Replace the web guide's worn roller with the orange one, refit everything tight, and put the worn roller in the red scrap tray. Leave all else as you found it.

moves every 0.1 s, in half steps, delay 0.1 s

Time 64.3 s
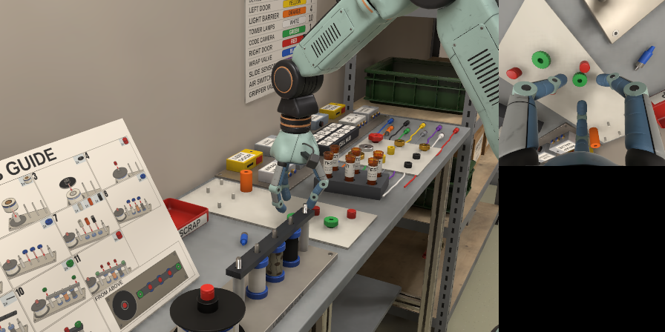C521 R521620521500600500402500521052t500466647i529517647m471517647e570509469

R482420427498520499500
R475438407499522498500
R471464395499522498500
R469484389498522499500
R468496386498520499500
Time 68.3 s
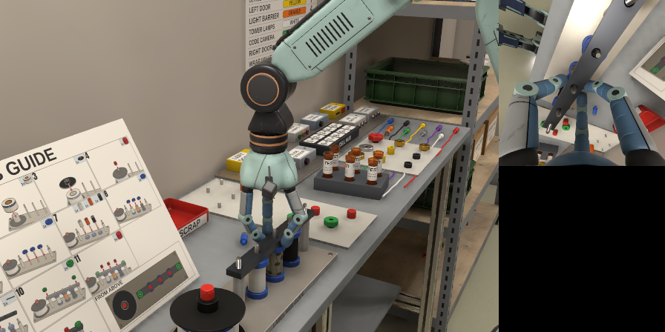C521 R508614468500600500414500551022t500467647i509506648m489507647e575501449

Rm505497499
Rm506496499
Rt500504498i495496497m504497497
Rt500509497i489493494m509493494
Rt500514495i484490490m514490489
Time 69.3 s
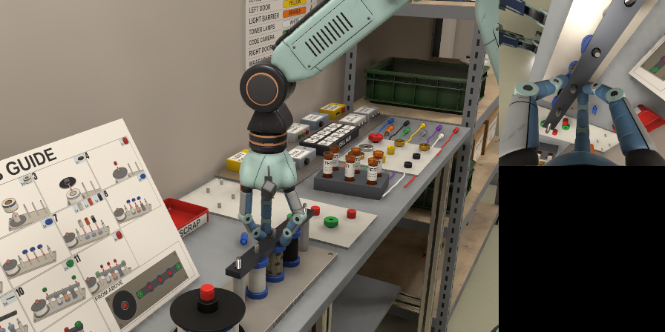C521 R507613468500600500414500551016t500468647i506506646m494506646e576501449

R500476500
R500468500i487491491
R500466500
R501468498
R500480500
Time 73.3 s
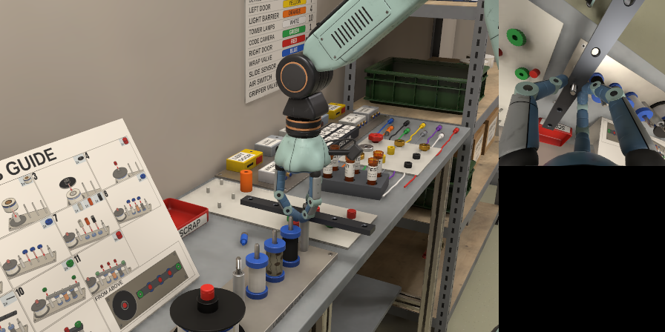C521 R523614488501600500449500414015t500468647i505505646m494505646e581500451

Rt500504499i497498498m504498498
Rt500499500i501501500m499500500
Rt500497500i503501500m497501500
Rt500495500i504502500m496502500
Rt500486499i522511500m478512500
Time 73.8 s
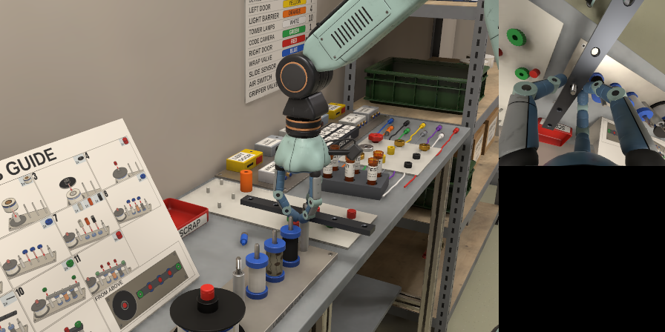C521 R523614488501600500449500414020t500465647i508506646m492506646e581500451

Rt500489500m477512501
Rt500497500i517509501m482509500
Rt500505500i508504500
R500488500t500509500
R500474500498502499500t500508500
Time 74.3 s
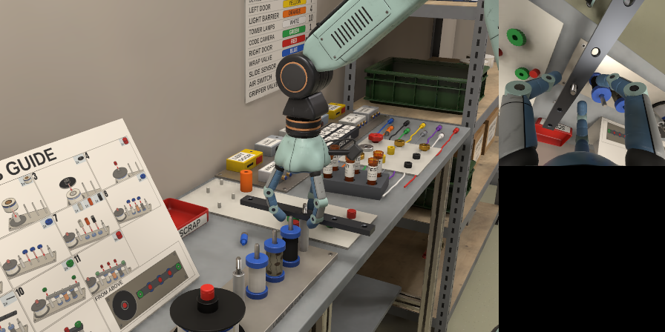C521 R523614488501600500449500414057t500458647i529517646m470518647e581500451

R497458495500512500500i501500500
R493450488500528500500t500505500i497498500m503498500
R483456469500556500500t500501500i500499500m501499500
R471468451500574500500t500504499i495497499m506496499
R462486438500556500500t500503500i499499500m502499500
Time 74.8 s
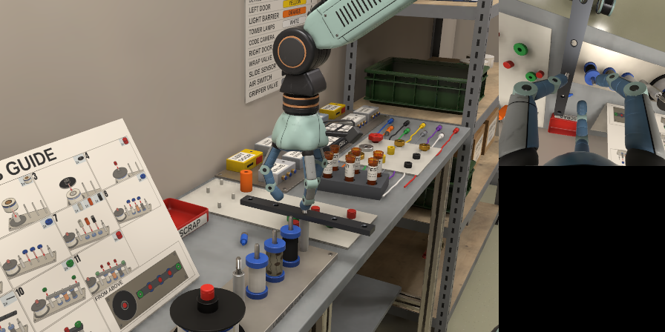C521 R519602481500600500420500440050t500466646i528516646m472516646e586498447

R459500434500528500500t500505499i495497499m505497499
R463516437t500499500i501501500m499500500
R468530448t500500501i501501501m499500501
R481536470t500499501
R493532488
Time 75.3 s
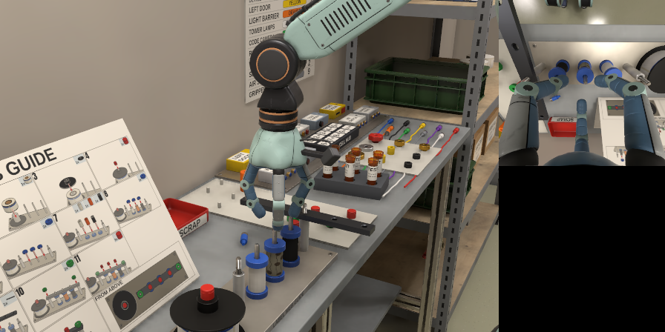C521 R511606467500600501413501450046t500469647i527515646m473515646e583499446

R499518498
hold
hold
R502510501
R502520501500502500500
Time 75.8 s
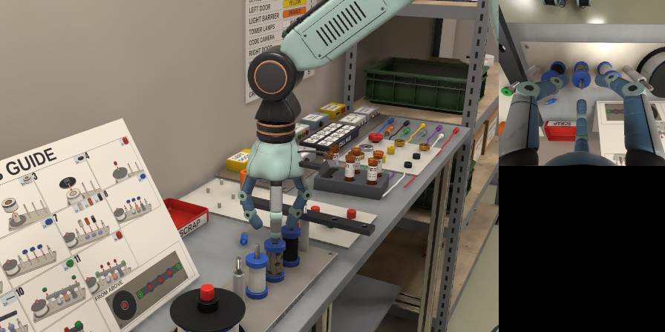C521 R511610466500600500413500450046t500469647i527516647m473515647e580499447

R500526500
R500528500
R502526501
R502520501
R500510500
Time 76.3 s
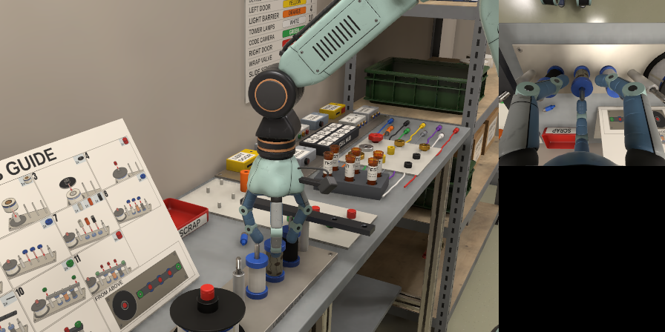C521 R511617466500600500413500451046t500469647i527516647m473515647e576501448

hold
hold
R500500500t500506500i495497500m505497500
hold
Rt500506500i495497500m505497500
Rt500506500i495497500m506497500
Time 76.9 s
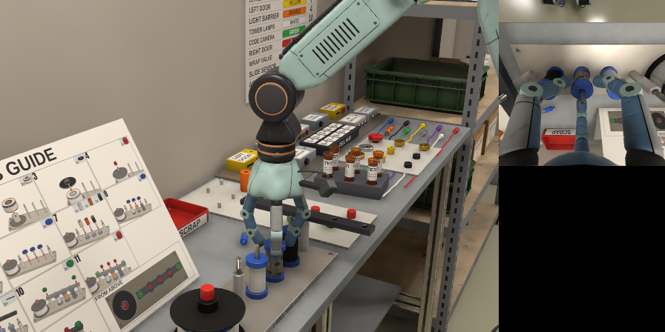C521 R511617466500600500413500451037t500474647i523513647m477513647e576501448

Rt500506500i495497500m505497500
Rt500501500i498499500m501500500
Rt500505497i493496496m507496496
Rt500510495i487493493m514492493
Rt500514493i483490491m518489490
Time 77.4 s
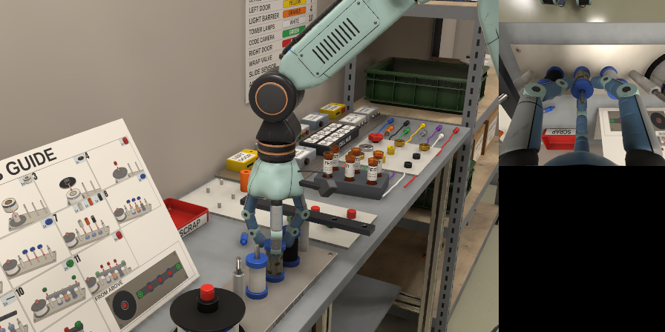C521 R511617466500600500413500451031t500477647i521512647m480512647e576501448

Rm517490491
R500496500
R500488500t500513495
R500474500
R500460500
